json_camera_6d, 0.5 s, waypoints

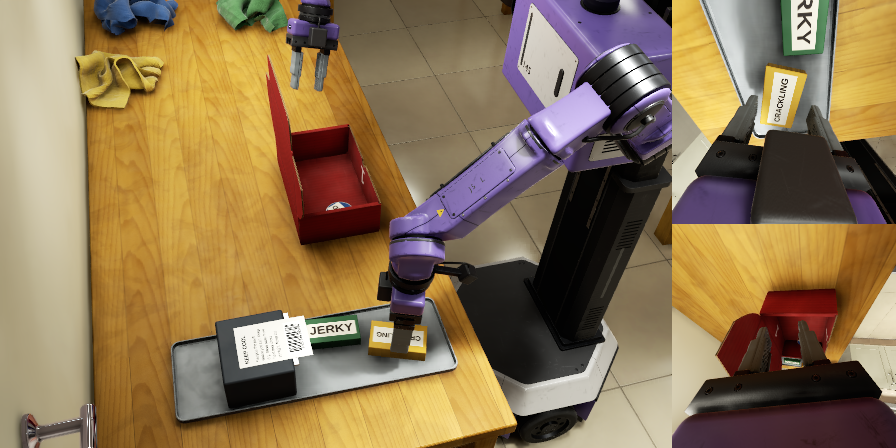R -59 -285 1463, -13 94 32, 94 2 33, 40. L 107 166 1182, -4 68 73, 12 -72 68, 72. Base. Camera 1028, 0 -69 -73
{"right": {"position": [-0.059, -0.285, 1.463], "rotation": [-0.308, -0.347, 0.886, 0.942, 0.016, 0.334], "gripper": 0.040}, "left": {"position": [0.107, 0.166, 1.182], "rotation": [-0.992, -0.114, 0.048, 0.116, -0.725, 0.679], "gripper": 0.072}, "base": [0.000, 0.000, 0.000]}

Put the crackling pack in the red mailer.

{"right": {"position": [-0.059, -0.286, 1.463], "rotation": [-0.308, -0.347, 0.886, 0.942, 0.016, 0.334], "gripper": 0.040}, "left": {"position": [0.105, 0.169, 1.179], "rotation": [-0.992, -0.119, 0.044, 0.117, -0.726, 0.678], "gripper": 0.072}, "base": [0.000, 0.000, 0.000]}
